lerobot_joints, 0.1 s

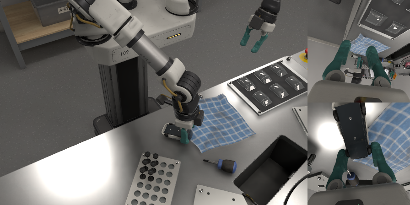R joints 21 49 42 95 -35 47 -7, 507 -77 42, 3 11 -99, -64 76 6, 43. L joints 69 13 44 124 18 55 -118, 370 249 146, 7 -42 -91, 99 15 0, 30. Torso joints 661. Camera 944 -434 788, -58 33 -74, 49 87 0
{"right_j1.pos": 21.0, "right_j2.pos": 49.3, "right_j3.pos": 41.8, "right_j4.pos": 94.8, "right_j5.pos": -34.8, "right_j6.pos": 46.8, "right_j7.pos": -6.7, "right_grip.pos": 60, "left_j1.pos": 68.5, "left_j2.pos": 13.3, "left_j3.pos": 44.1, "left_j4.pos": 123.6, "left_j5.pos": 18.4, "left_j6.pos": 55.1, "left_j7.pos": -117.6, "left_grip.pos": 42, "t1.pos": 661.2}

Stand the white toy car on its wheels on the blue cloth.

{"right_j1.pos": 21.0, "right_j2.pos": 44.6, "right_j3.pos": 41.5, "right_j4.pos": 98.7, "right_j5.pos": -35.7, "right_j6.pos": 45.7, "right_j7.pos": -4.6, "right_grip.pos": 51, "left_j1.pos": 68.5, "left_j2.pos": 13.2, "left_j3.pos": 44.1, "left_j4.pos": 123.7, "left_j5.pos": 18.5, "left_j6.pos": 55.1, "left_j7.pos": -117.5, "left_grip.pos": 42, "t1.pos": 661.2}
